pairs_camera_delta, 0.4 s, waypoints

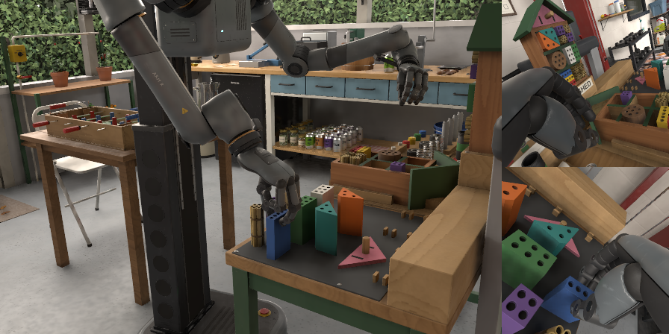R 55 91 909, 5 96 29, 80 14 -59, 17, tips 17 29 124, 25 62 125, 6 63 125, -13 41 67. L 446 -197 1368, -24 95 -19, -18 14 97, 10, tips 17 -34 123, 25 -60 124, 6 -60 125, -14 -60 121. Base. Camera 441, -3 -96 -29

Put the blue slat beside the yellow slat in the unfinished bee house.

R: position x=+0 y=-9 z=-3 grip=-16 thumb thumb_x=+1 thumb_y=+6 thumb_z=-1 index index_x=+0 index_y=-1 index_z=-1 middle middle_x=+0 middle_y=-2 middle_z=-1 ring ring_x=+0 ring_y=+0 ring_z=-4 | L: position x=+0 y=+0 z=+0 grip=-1 thumb thumb_x=+0 thumb_y=+0 thumb_z=+0 index index_x=+0 index_y=+0 index_z=+1 middle middle_x=+0 middle_y=-1 middle_z=+0 ring ring_x=+0 ring_y=+0 ring_z=+0 | base forward=+0 left=+0 turn_left=+0.0
